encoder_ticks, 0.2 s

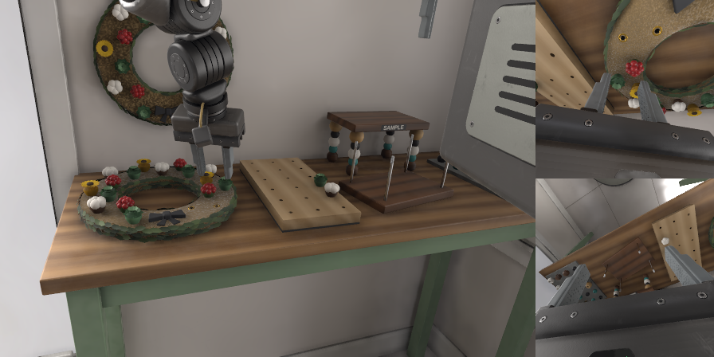R joints 144 -5 -131 104 -33 43 -159, 456 -14 334, 0 0 -100, 0 100 0, 110. L joints 92 55 -111 109 -55 -17 125, 542 352 79, 33 -9 -94, 25 97 0, 40. Torso joints 743. Camera -120 323 328, 92 -10 -37, -8 -100 5
3689,1994,555,3229,1676,2537,236,110,3095,2668,784,3283,1425,1853,3472,40,743

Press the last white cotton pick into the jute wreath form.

3690,1995,555,3228,1676,2539,234,110,3102,2588,784,3303,1397,1828,3573,40,742
